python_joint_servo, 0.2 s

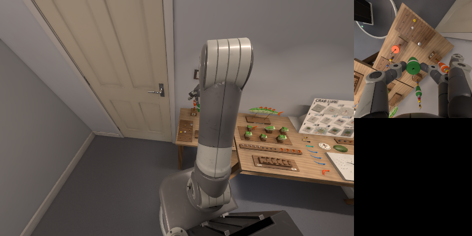R joints 9 21 -16 104 -11 65 -53, 542 -196 277, 1 0 -100, 99 13 1, 31, tips 0 -28 176, 30 103 174, 0 27 178, -30 100 175. Torso joints 826. Camera 13 134 871, 61 -18 -77, -29 -96 0
arm.servo_j([0.153, 0.365, -0.284, 1.813, -0.185, 1.142, -0.927])
arm.gripper.move(0.031)
arm.move_thumb(0.000, -0.028, 0.176)
arm.move_index(0.030, 0.103, 0.174)
arm.move_middle(0.000, 0.027, 0.178)
arm.move_ring(-0.030, 0.100, 0.175)
torso.move(0.826)

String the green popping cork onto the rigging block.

arm.servo_j([0.195, 0.320, -0.295, 1.844, -0.207, 1.168, -1.009])
arm.gripper.move(0.017)
arm.move_thumb(0.000, -0.022, 0.174)
arm.move_index(0.030, 0.109, 0.170)
arm.move_middle(0.000, 0.018, 0.175)
arm.move_ring(-0.030, 0.099, 0.175)
